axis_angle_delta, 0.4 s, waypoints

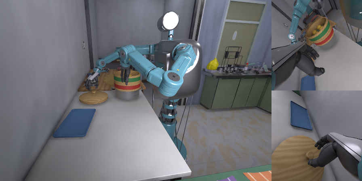R 664 -113 884, 0 0 -100, 77 64 0, 52, tips 15 13 125, 21 80 125, 4 81 125. L 419 162 1019, 0 0 -100, -14 99 0, 45, tips 15 -17 124, 21 -77 126, 4 -77 125. Base. Camera 512 987 1274, -18 -92 -36, -98 18 3

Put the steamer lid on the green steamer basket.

right position: 0.1 -0.2 -3.4; rotation: 0.21 0.22 0.95 0.1; thumb: 0.0 0.0 0.0; index: 0.0 -0.1 0.1; middle: 0.0 0.0 0.0
left position: 0.0 0.0 -0.1; gripper: 4.4; thumb: 0.0 0.0 0.1; index: 0.0 0.0 0.0; middle: 0.0 0.0 0.0
